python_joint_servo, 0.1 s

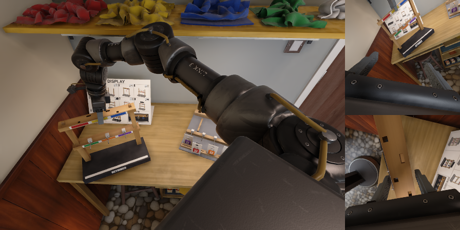R joints 94 16 -111 56 -65 19 -114, 681 -192 304, 8 19 -98, 93 -38 0, 57. L joints -27 34 -24 139 -5 -26 150, 342 138 267, 75 -59 -30, -59 -40 -69, 110. Torso joints 928. Base. Head -45 46. Camera 108 -57 825, 49 -49 -72, -71 -71 0
right.servo_j([1.643, 0.285, -1.930, 0.973, -1.134, 0.332, -1.993])
right.gripper.move(0.057)
left.servo_j([-0.477, 0.589, -0.417, 2.428, -0.090, -0.451, 2.621])
left.gripper.move(0.110)
torso.move(0.928)
base.move(0.000, 0.000, 0.000)
head.move(-0.786, 0.798)

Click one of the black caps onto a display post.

right.servo_j([1.648, 0.287, -1.929, 0.977, -1.138, 0.334, -1.992])
head.move(-0.788, 0.798)
